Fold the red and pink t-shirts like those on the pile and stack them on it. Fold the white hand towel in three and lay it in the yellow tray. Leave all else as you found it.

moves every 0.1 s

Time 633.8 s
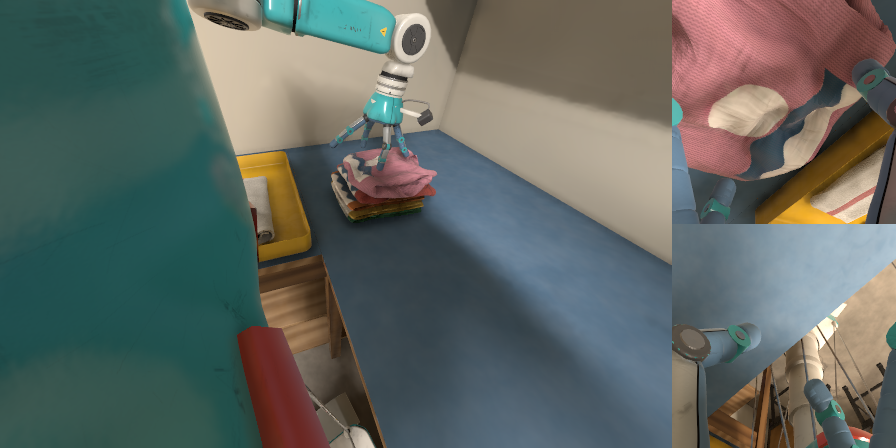C543 R581498189500600500405500470044t500471623i592500612m500529623r404500608e594466121 L519559377482598494522498403108t500561623i591500613m500439624r404500608e462491359 E559543

L500481500
L501481499500502498500
L504481497500504496500i504500497
L508479494501506496500
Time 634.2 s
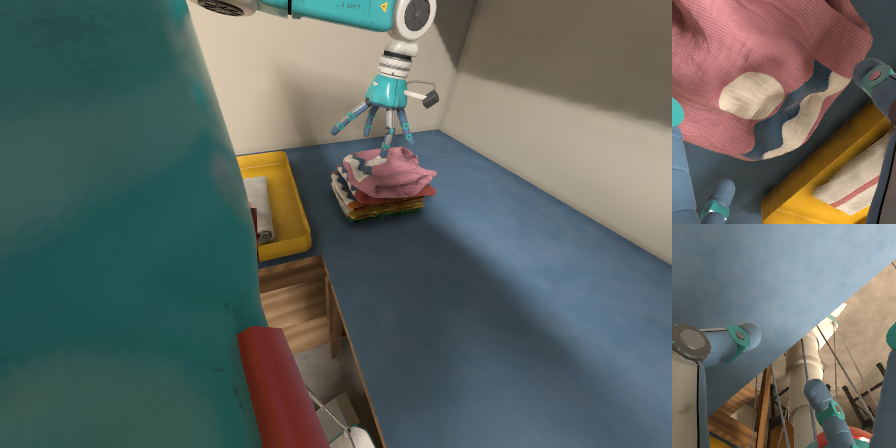C543 R581498189500600500405500470044t500471623i592500612m500529623r404500608e594466121 L521552376485599495518498402109t500561623i591500613m500439623r404500608e461487360 E559543

L512478492501506496500
L516478490501506496500i503500497
L518478488500506496500i503500497
L522477486500506496500i503500497
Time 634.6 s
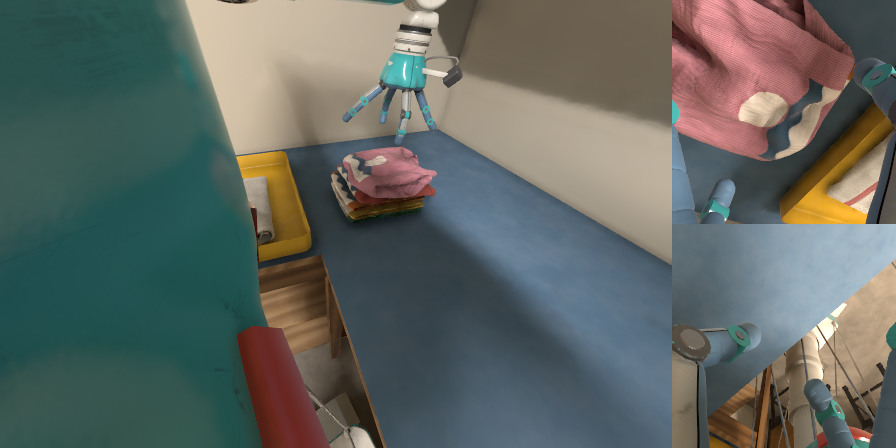C543 R581498189500600500405500470044t500471623i592500612m500529623r404500608e594466121 L528543372490600497509498400109t500561623i593500612m500439623r404500608e462484360 E559543

L525475484501506495500i502500498
L527474482501506495500
L529474481501505496500
L531474480501505496500i502500498
